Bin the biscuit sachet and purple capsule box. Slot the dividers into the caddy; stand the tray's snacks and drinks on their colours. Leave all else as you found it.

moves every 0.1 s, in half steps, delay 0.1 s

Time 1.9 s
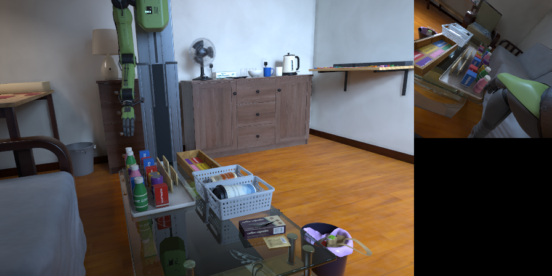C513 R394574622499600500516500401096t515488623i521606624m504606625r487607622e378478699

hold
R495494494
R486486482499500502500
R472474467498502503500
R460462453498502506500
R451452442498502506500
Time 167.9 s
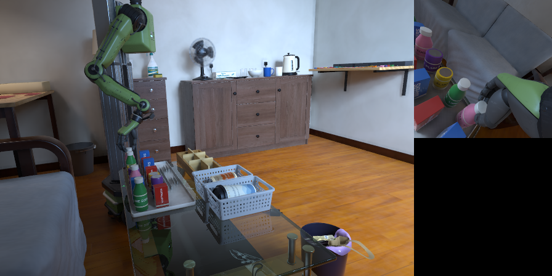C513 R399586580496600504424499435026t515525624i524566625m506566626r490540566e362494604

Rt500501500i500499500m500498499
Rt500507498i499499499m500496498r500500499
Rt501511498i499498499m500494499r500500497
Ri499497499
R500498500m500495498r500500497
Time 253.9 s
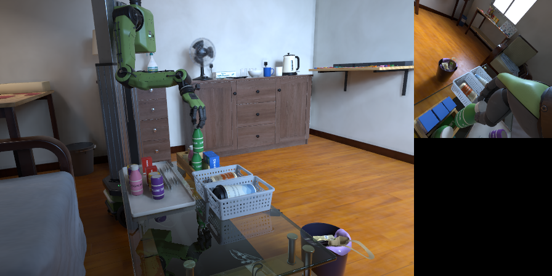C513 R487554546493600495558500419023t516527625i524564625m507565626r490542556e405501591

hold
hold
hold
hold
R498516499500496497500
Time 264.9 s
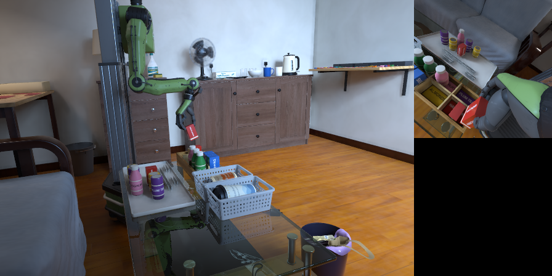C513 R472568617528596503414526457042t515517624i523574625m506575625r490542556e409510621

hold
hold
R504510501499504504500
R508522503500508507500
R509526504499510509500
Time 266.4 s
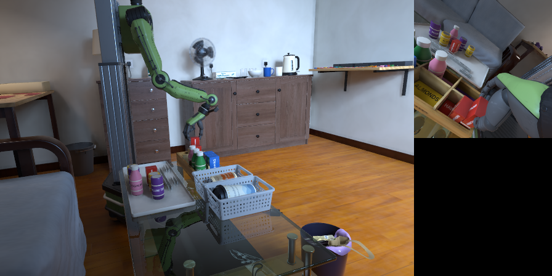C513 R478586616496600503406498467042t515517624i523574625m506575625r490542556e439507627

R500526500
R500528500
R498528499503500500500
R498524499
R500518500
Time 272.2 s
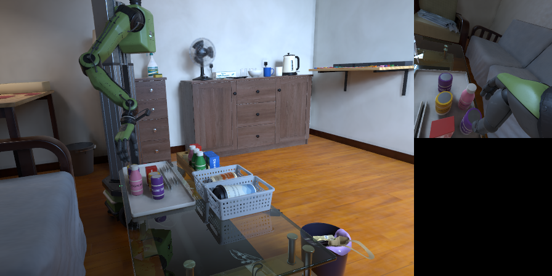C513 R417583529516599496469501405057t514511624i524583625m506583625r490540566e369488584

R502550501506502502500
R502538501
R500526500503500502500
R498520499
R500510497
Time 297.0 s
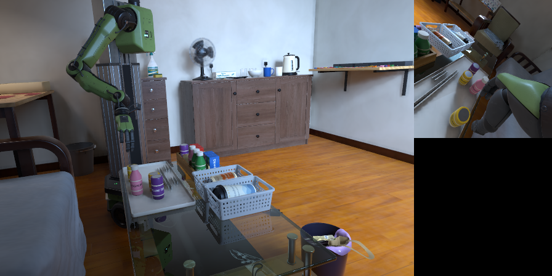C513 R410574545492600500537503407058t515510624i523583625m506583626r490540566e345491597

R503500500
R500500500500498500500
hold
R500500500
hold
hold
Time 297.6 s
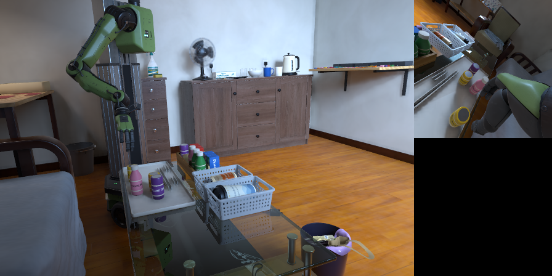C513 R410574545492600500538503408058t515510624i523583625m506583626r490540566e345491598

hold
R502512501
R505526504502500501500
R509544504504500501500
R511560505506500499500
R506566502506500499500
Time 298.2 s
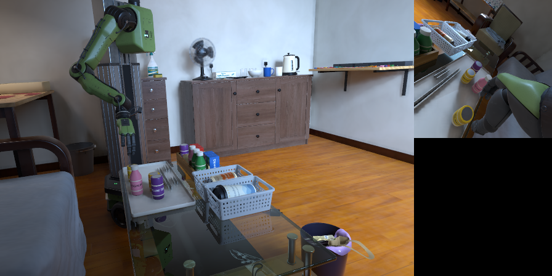C513 R411582546492600503538506408058t515510624i523583625m506583626r490540566e351497601

R503562500
R500548500503498500500
R498536499
R498526499501500498500
R500520500
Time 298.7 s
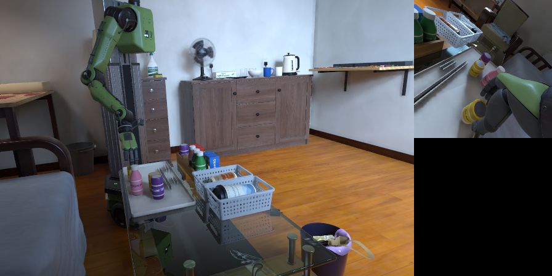C513 R412596546492600506539508408058t515510624i523583625m506583626r490540566e360502603

R500512500
hold
hold
hold
Rt500505500i500495500m500495500
hold
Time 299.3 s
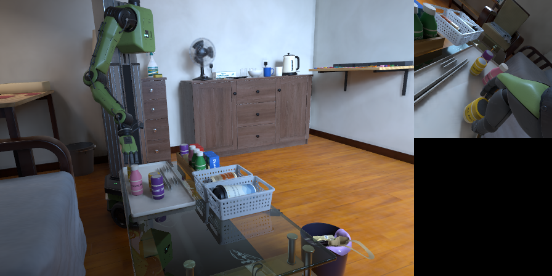C513 R412598546493600506539508408056t515511624i523582625m506582626r490540566e361502604

Rt500505500i500495500m500495500
Rt500504500i500495500m500495500
Rt500504500i500495500m500495500
Rt500504500i500495500m500495500
Rt500499500i500496500m500499500
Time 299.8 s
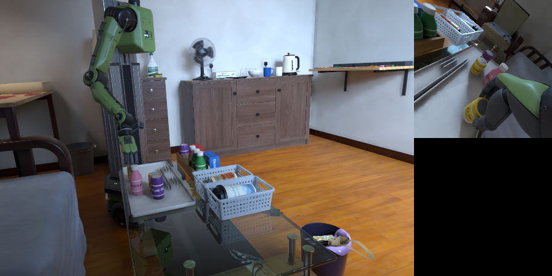C513 R412598546493600506539508408043t515516625i524574625m506575626r490540566e361502604

Rt500504499i500499500m500498499
Rt500510498i500498499m500496498r500500498
Rt501516497i499496499m500494498r500500497
R500492500i499494499m500493498
R502478501i499493499m500492498r500500497
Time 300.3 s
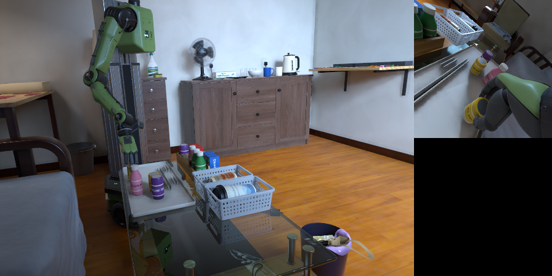C513 R412597546493600506539508408041t516518624i523574625m506575625r490540563e361502603

R508458503497498500500r500500497
R517438507496496502500
R536432519498492503500r500501497
R562438530499486502500
R582448540499480502500
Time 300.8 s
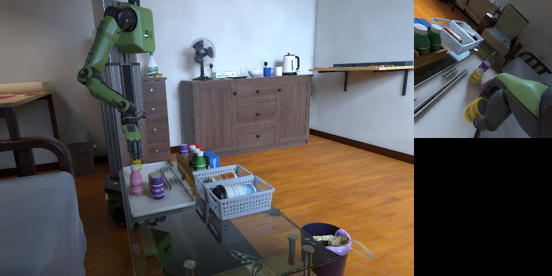C513 R420582550491600503545507411041t516518624i523574625m506574625r490541558e355500603

R591456544499476502500r500501498
R592464547500474500500
R592468550500474500500
R592468550503476500500
R591466552503476500500
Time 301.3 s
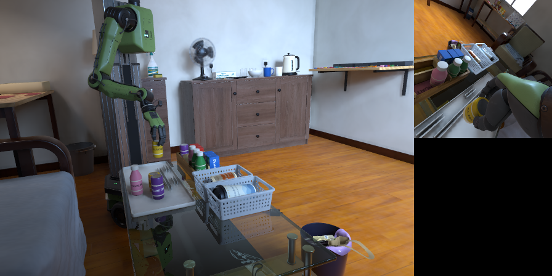C513 R445572562490599501564507423041t516518624i523574625m506574625r490542557e368507610

R590466553501474498500
R590464553501472498500
R589464555503472500500
R589464555503472500500
R589470558503472500500
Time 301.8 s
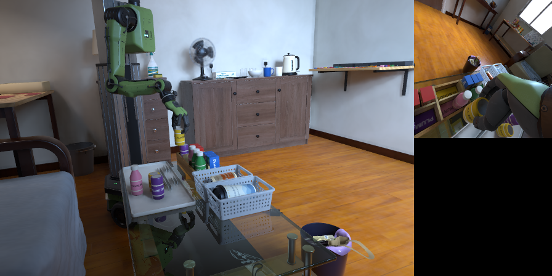C513 R469562576490599500581508443041t516518624i523574625m506574625r490542557e386511619

R588480559503470500500
R579498555501472498500
R563524546501476498500
R542538533501484498500
R523540517
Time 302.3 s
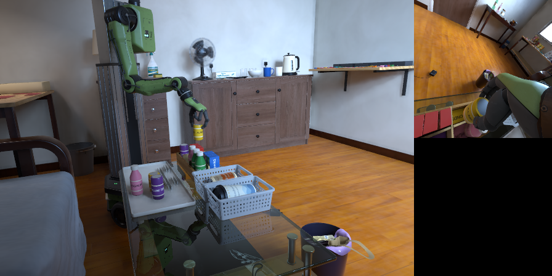C513 R487563588490600499592508462041t516518624i523574625m506574625r490542557e401511626

R508530506500498500500
hold
R499502502
hold
hold
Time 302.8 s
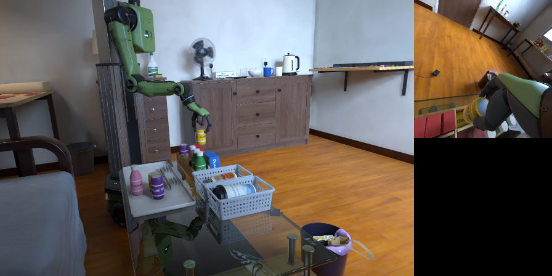C513 R489568589491600499593508464041t516518624i523574625m506574625r490542557e404511627

R500516500501502498500
R497536500501504498500
R496554499
R498566499
R500572500
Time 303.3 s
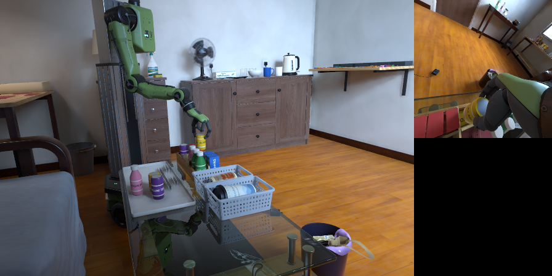C513 R488580589491600500592508462041t516518624i523574625m506574625r490542557e405510626

R500570500
R500564500
R500554500
R500536500
R500522500
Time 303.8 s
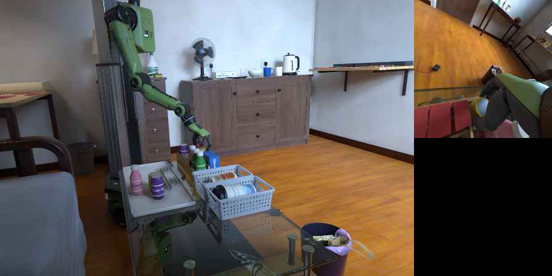C513 R488595589491600500592508462041t516518624i523574625m506574625r490542557e412508622

Rt500513498r500501499
hold
hold
R497504500t500507499i500497499m500496499
R497506500t500501500i500501500m500499500r500499501
R497504500t500499500i500502500m500502500
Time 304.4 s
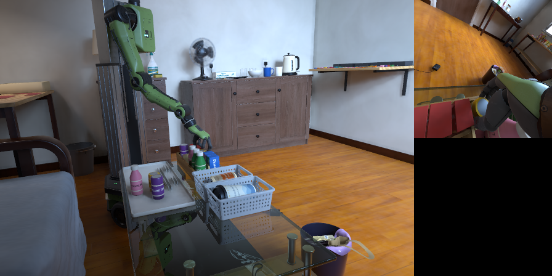C513 R489596589491600499592508462042t515518624i524574625m506574625r490543556e413508622

R497500500t500497500i500503500m500503500
R497492500t500496500i500503500m500504500
R499480502t500493500i500507500m500507500r500499502
R500458500t500495500r500499505
R498440493500502500500r500498506
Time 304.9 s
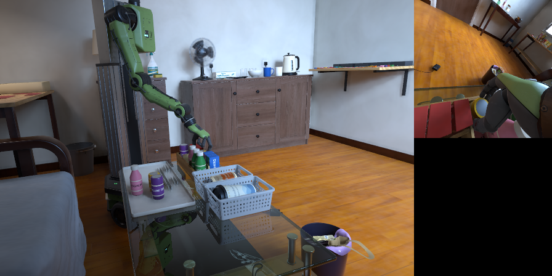C513 R488594589491600499592508462051t515513624i524579625m506580625r490542557e411508623

R494436471500508500500m500501500r500499506
R486442448500516500500r500499504
R480456426500524500500r500500503
R475470412498530499500
R472480403500532497500
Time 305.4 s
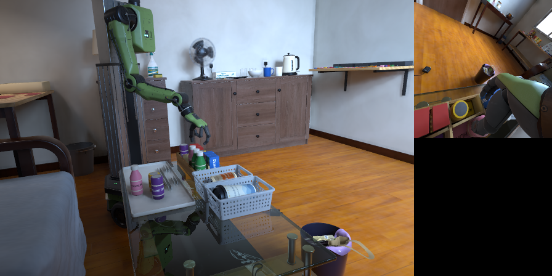C513 R485579576492600500586507450058t515510624i524583625m506583625r490540565e403509617

R467486402498532499500
R465488402498532499500
R465488402500532497500
R462488403500534497500
R461486405498532496500
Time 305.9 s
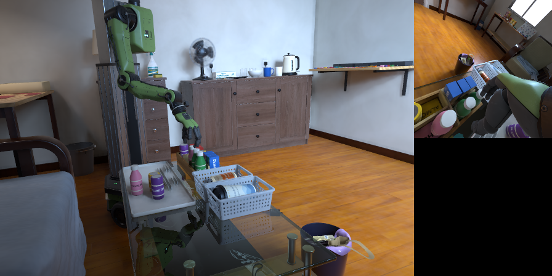C513 R477575553494600502569506428058t515510624i524583625m506583625r490540566e401506605

R457484407497532498500
R453484409498534499500
R451484407498534496500
R449486411498534496500
R446484414498536496500
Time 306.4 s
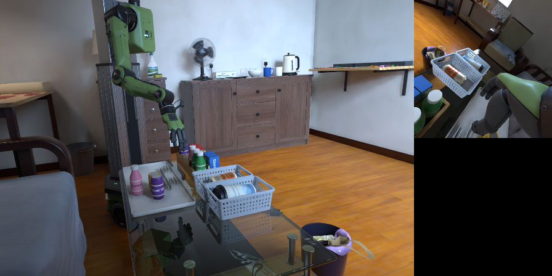C513 R463571525498600502540502408058t515510624i524583625m506583625r490540566e399499590

R444484417498534496500
R447482424498532496500
R451484432498530496500
R462486450498522496500
R474490468498514496500
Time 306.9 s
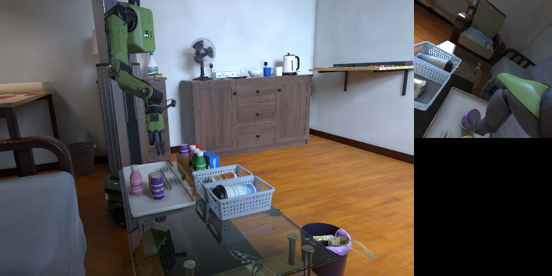C513 R451568506502600501512500401058t515510624i524583625m506583625r490540566e399494582

R485494484498506499500
R494498495500502500500
hold
hold
R500502500
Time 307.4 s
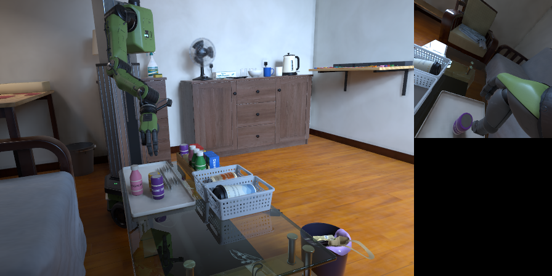C513 R447567502504600500506499400058t515510624i524583625m506583625r490540566e398492580

R500516500e500516500
R502532501e500534500
R500548503e502542501
R502552501e507540500
R502548501e506540499
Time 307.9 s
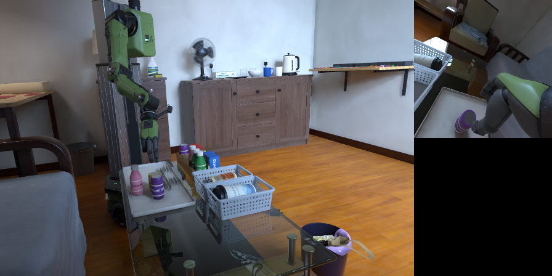C513 R447576502504600500506500400058t515510624i524583625m506583625r490540566e399500580

R502540501e500542500
R500540500e500542500
R498536499e496542499
R500522500e492536501
Re494518501
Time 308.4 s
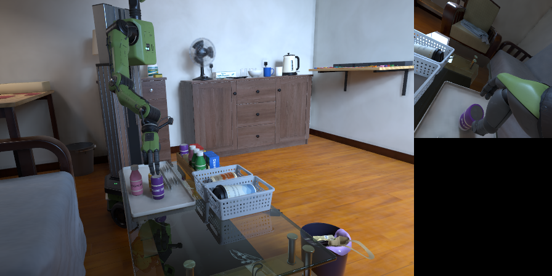C513 R447586502504600500506500400058t515510624i524583625m506583625r490540566e399511580

hold
hold
hold
hold
R498516499
R498530499501498498500
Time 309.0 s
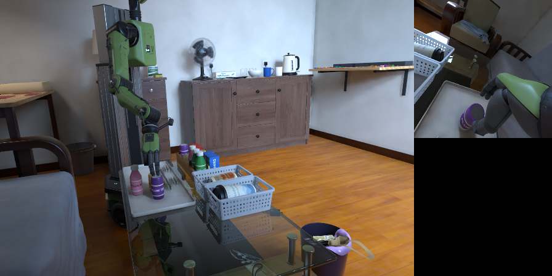C513 R447586502504600500506499400058t515510624i524583625m506583625r490540566e399511579

R497534500502498497500
R498530499
R498526499500498497500
R500518500500498497500
R499510502500500497500
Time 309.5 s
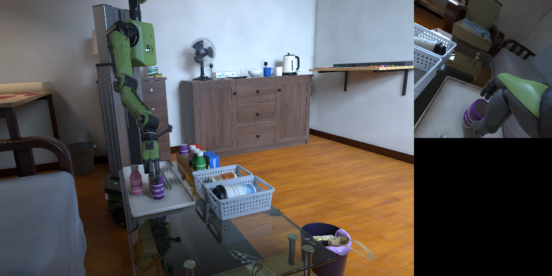C513 R447595502506600501508501400058t515510624i524583625m506583625r490540566e406509578

hold
hold
hold
Rt500506500i500495500m500496500
Rm500495500
Ri500495500m500495500
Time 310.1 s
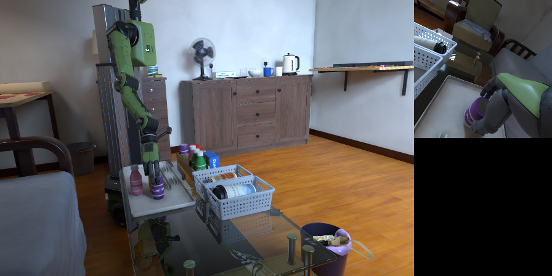C513 R447595502507600501507500400053t515513624i524580625m506581625r490540566e406509579

Rt500504500i500495500m500495500
Rt500504500i500495500m500495500
Ri500496500m500495500
Rt500498500i500499500m500498500
Rt500504500i500499500m500498499
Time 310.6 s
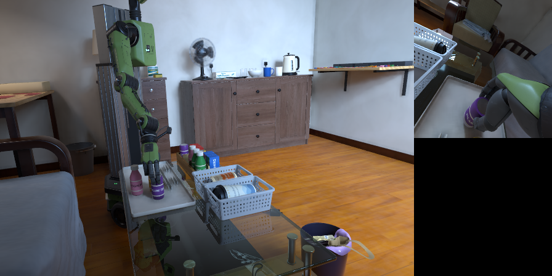C513 R447595502507600501507500400044t515515624i524574625m506575626r490540566e406509579

Rt500511499i499496500m500496499r500500497
Rt501516498i499494499m500494498
R500498500r500500497
R504490498500500503500t501515498i500492499m500492498r500500497
R505476496502502507500
R508458499500502507500r500500497
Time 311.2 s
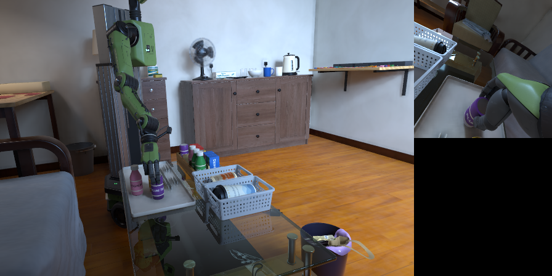C513 R447594502506600502507501400041t515518624i524573625m506574625r490540561e405509578

R508444506498500506500r500501497
R513430519495498506500
R521424535495492506500r500501497
R532428555496486505500
R537438572498480503500
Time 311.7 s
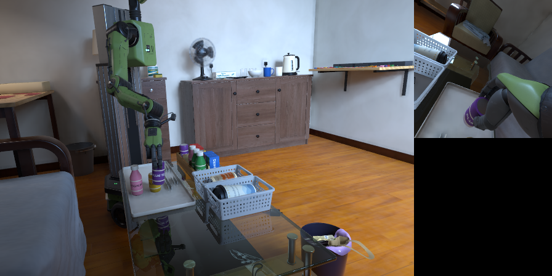C513 R450579506500600499509499400041t515518625i524573626m506574625r490541558e395513581

R539452585499476504500r500502499
R539464593500472503500
R538474597502470501500
R534480599502470501500
R531482600503470500500
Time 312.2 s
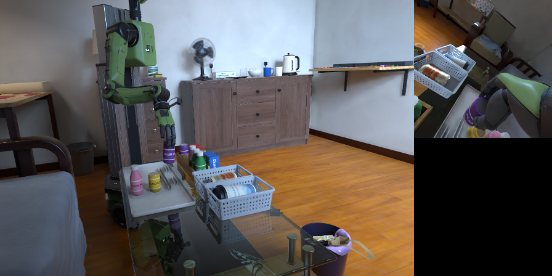C513 R459567528497600498532499405041t515518625i524573626m506574625r490543556e387519589

R527484602503470500500
R523484604504470498500
R521484604504472498500
R517482602504472498500
R516482603505472496500
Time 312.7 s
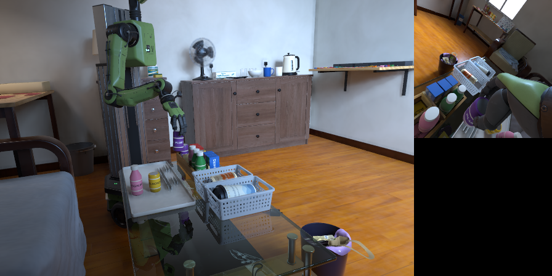C513 R466561558499600500559500419041t515518625i524573626m506574625r490543556e384527605

R512484605504472495500
R508488605504472495500
R505496605505472496500
R503508601506474495500
R503528584505478496500
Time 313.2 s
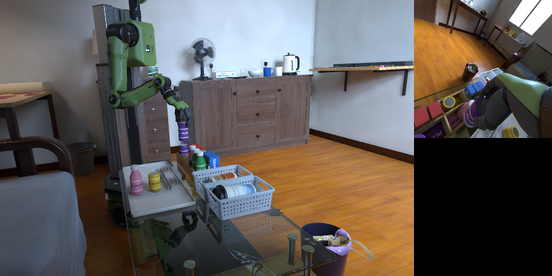C513 R468558586502600503578500438041t515518625i524573626m506574625r490543556e381531626

R503544564504484498500
R503546537504492498500
R501538516501496498500
R501520506
R500506503
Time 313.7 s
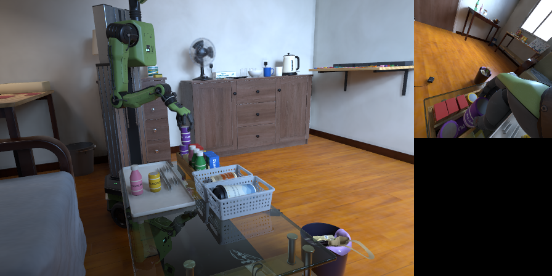C513 R469568597504600506584500446041t515518625i524573626m506574625r490543556e380531636

hold
hold
R500512500503502502500
R499528502504504501500
R499546502
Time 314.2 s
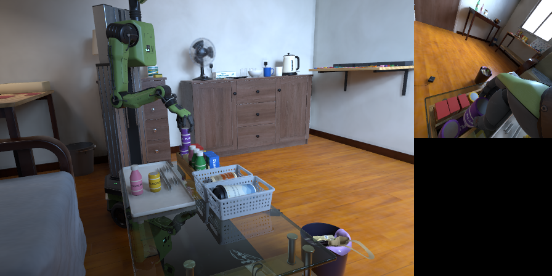C513 R469571598503600507584501445041t515518625i524573626m506574625r490543556e380531636

R499558502
R500564500
R500564500
R500556500500500500500
R500546500
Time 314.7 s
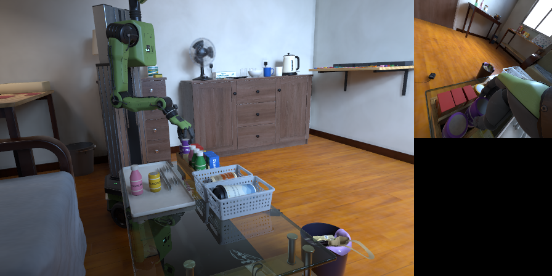C513 R469586598504600508583501445041t515518625i524573626m506574625r490543556e379531636

R500532500
R500520500
R500510500t502515497i498493498
hold
hold
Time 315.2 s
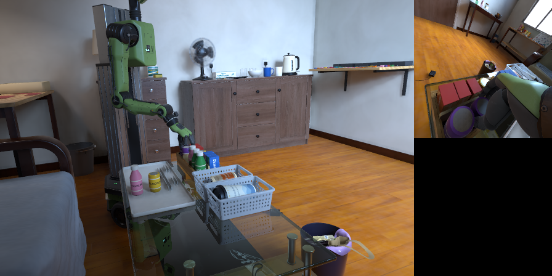C513 R469594598504600508583501445040t515518624i524573625m506574625r490543556e381531636

hold
hold
R498502499t501511498i500494499m500495499
Rt500504500i500498500m500498500
R500500500t500499500i500501500m500501500
R500496500t500498500i499502500m500502500
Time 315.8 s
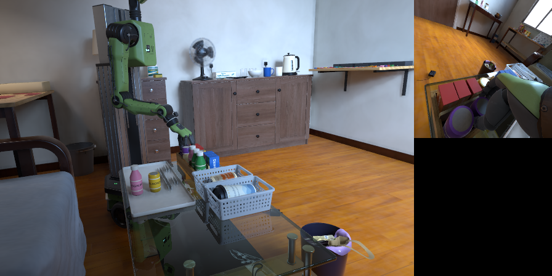C513 R469594598504600508583501445042t516517625i524574625m506574625r490543556e381531636

R500486500t500497500i500503500m500504500
R500470500t500496500i500504500m500504500
R500446497t500493500i500507500m500507500r500498504
R497430488499502502500t499496500i500506500m500505500r500497506
R493434462495504504500r500497507
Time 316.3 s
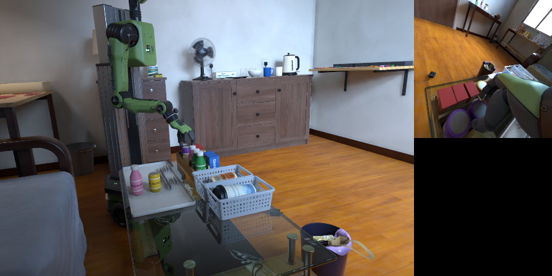C513 R469585597504600508583501445055t516511625i523580625m506581625r490542558e379531635

R490450436492508507500r500499506
R484476414491512509500
R481496400489514509500r500500502
R477512396489514509500r500500501
R473520394489514509500
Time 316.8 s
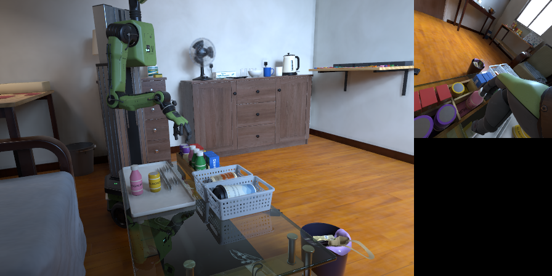C513 R464577576497600500577502437058t515510625i523583625m506583625r490540565e378530618

R471524394490516510500
R468522395490516510500
R467522396491516509500
R464522397491516509500
R460520399491516509500
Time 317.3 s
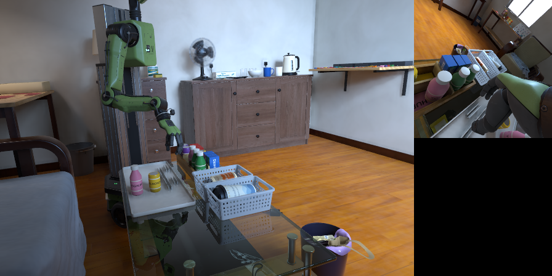C513 R456583551488599493568503427058t515510625i523583625m506583625r490540566e379526604

R457518399491516509500
R455518405492516507500
R456516414494514505500
R464510434495512504500
R474504454498508503500
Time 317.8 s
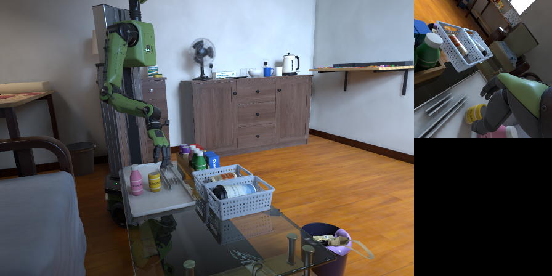C513 R444589523480597489555502417058t515510625i523583625m506583625r490540566e383520590

R487500478
hold
R498498499500500500500
hold
R500502500
R500510500
